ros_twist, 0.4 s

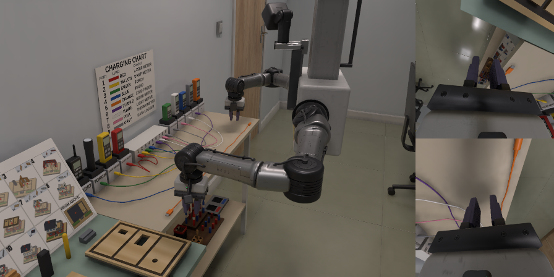R 374 -317 71, -1 -9 -100, -100 3 1, 22. L 401 538 88, -1 -1 -100, 100 -4 -1, 24. Base. Camera 163 1508 768, 17 -90 -41, -98 -19 0

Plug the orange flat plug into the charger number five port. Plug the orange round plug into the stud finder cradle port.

right_twist: {linear: {x: 0.000, y: 0.000, z: 0.000}, angular: {x: 0.00, y: 0.00, z: 0.00}}
right_gripper: {position: 0.022}
left_twist: {linear: {x: 0.000, y: 0.000, z: 0.000}, angular: {x: 0.00, y: 0.00, z: 0.00}}
left_gripper: {position: 0.024}
cmd_vel: {linear: {x: 0.000, y: 0.000}, angular: {z: -0.429}}
